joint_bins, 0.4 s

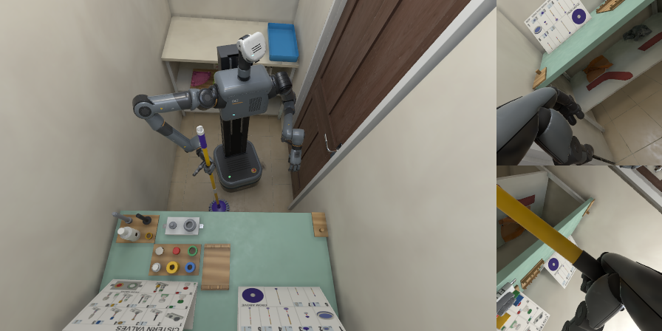R joints 55 104 -126 134 -78 -74 60, 402 -320 968, 85 -53 -3, 53 85 -1, 33, tips 17 -10 123, 24 40 67, 6 39 66, -13 36 60. L joints -22 32 -16 136 15 -67 14, 414 231 829, 1 -1 -100, -97 25 -1, 44, tips 17 -17 123, 26 -77 124, 6 -77 125, -15 -78 121. Torso joints 659. Base. Camera 888 -290 2051, -40 19 -90, 30 95 6

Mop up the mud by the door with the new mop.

128 128 128 128 129 128 128 94 128 128 128 128 128 128 128 128 128 128 128 128 128 128 128 128 128 128 128 116 128 128 128 128 128 128 128 128 128 128 128 128 128 106 127 155
